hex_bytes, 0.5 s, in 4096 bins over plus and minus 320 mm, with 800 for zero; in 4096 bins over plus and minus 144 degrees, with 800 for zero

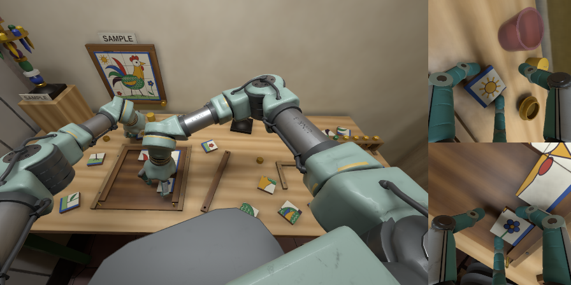R -188 542 306, -23 97 1, 97 23 -2, 58, tips 0 -35 146, 33 18 147, -33 18 147. L -332 544 587, -11 84 53, -18 -54 82, 70, tips 0 42 147, 38 -21 146, -38 -22 147. Base. Head -21 47. Camera 570, 0 73 68, 100 0 0

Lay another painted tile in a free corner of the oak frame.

8007FF7F68008008006FB8007ED80082B8267FF7CF8287FF8008017FE800800800C0A8007C67EA7B282A7E684D82D7E6800800800800800
